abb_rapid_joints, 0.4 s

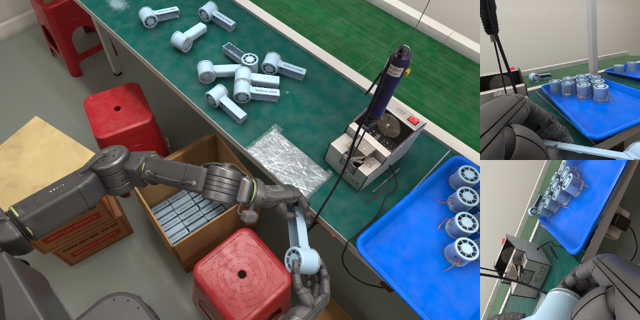R joints -53 97 50 126 -152 20 4, 543 -250 124, 57 82 8, 73 -46 -49, 51, tips 15 9 105, 16 73 107, 2 72 106, -11 71 102, -23 70 92. L joints 83 4 -64 78 50 -56 72, 604 -176 124, 7 -64 -77, -96 16 -22, 0, tips 10 -47 95, 20 -50 106, 5 -50 107, -8 -36 47, -18 -35 43. Torso joints 444. Camera 299 -307 870, 36 38 -85, 73 -68 0
T_ROB_R: MoveAbsJ [-53.0,96.6,50.1,126.1,-152.2,20.4,3.6], vmax, fine, tool0;
T_ROB_R: g_MoveTo 50.7;
T_ROB_R: Set_thumb [15.1,9.3,104.6];
T_ROB_R: Set_index [16.2,73.4,106.6];
T_ROB_R: Set_middle [2.5,71.8,105.8];
T_ROB_R: Set_ring [-10.9,70.6,102.0];
T_ROB_R: Set_little [-23.4,69.9,91.7];
T_ROB_L: MoveAbsJ [82.5,4.3,-64.3,77.8,49.9,-56.4,71.5], vmax, fine, tool0;
T_ROB_L: g_MoveTo 0.0;
T_ROB_L: Set_thumb [9.7,-46.8,94.7];
T_ROB_L: Set_index [20.2,-49.6,105.7];
T_ROB_L: Set_middle [4.9,-50.3,106.6];
T_ROB_L: Set_ring [-8.5,-36.0,46.7];
T_ROB_L: Set_little [-18.2,-34.7,43.1];
Set_torso [443.7];

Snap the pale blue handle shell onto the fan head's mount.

T_ROB_R: MoveAbsJ [-53.0,96.6,50.1,126.1,-152.2,20.2,3.5], vmax, fine, tool0;
T_ROB_R: g_MoveTo 78.6;
T_ROB_R: Set_thumb [13.3,-9.8,103.4];
T_ROB_R: Set_index [17.1,87.0,105.1];
T_ROB_R: Set_middle [3.5,86.2,105.9];
T_ROB_R: Set_ring [-10.6,84.8,102.1];
T_ROB_R: Set_little [-23.5,82.4,88.7];
T_ROB_L: MoveAbsJ [82.5,4.4,-64.3,77.9,50.2,-56.3,71.2], vmax, fine, tool0;
T_ROB_L: Set_thumb [19.3,-71.5,73.9];
T_ROB_L: Set_index [14.5,-20.3,88.6];
T_ROB_L: Set_middle [3.5,-22.0,85.3];
T_ROB_L: Set_ring [-8.9,-35.4,47.1];
T_ROB_L: Set_little [-17.7,-33.8,43.8];
